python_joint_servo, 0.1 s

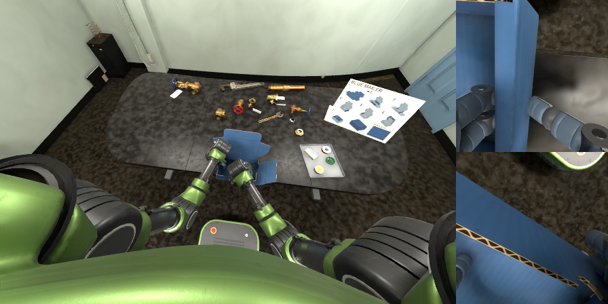R joints -36 -1 94 -33 -86 -90, 431 -17 775, 1 17 -99, -62 77 12, 108, tips 0 -66 145, 12 58 148, -12 62 147. L joints -18 7 85 -30 -100 -78, 488 120 774, -1 -17 -99, 5 98 -17, 8, tips 0 3 142, 12 -23 144, -12 -23 145. Torso joints 655. Base. Camera 95 9 1645, 50 6 -86, 13 -99 0
right.servo_j([-0.629, -0.014, 1.642, -0.573, -1.506, -1.566])
right.gripper.move(0.108)
right.move_thumb(0.000, -0.066, 0.145)
right.move_index(0.012, 0.058, 0.148)
right.move_middle(-0.012, 0.062, 0.147)
left.servo_j([-0.316, 0.126, 1.485, -0.517, -1.737, -1.361])
left.gripper.move(0.008)
left.move_thumb(0.000, 0.003, 0.142)
left.move_index(0.012, -0.023, 0.144)
left.move_middle(-0.012, -0.023, 0.145)
torso.move(0.655)
base.move(0.000, 0.000, 0.000)

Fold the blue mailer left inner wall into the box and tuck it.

right.servo_j([-0.595, -0.010, 1.615, -0.509, -1.493, -1.577])
right.gripper.move(0.093)
right.move_thumb(0.000, -0.061, 0.146)
right.move_index(0.012, 0.061, 0.147)
right.move_middle(-0.012, 0.059, 0.147)
left.servo_j([-0.306, 0.125, 1.479, -0.523, -1.728, -1.367])
left.gripper.move(0.000)
left.move_thumb(0.000, -0.017, 0.131)
left.move_index(0.012, -0.009, 0.140)
left.move_middle(-0.012, -0.001, 0.138)
torso.move(0.654)
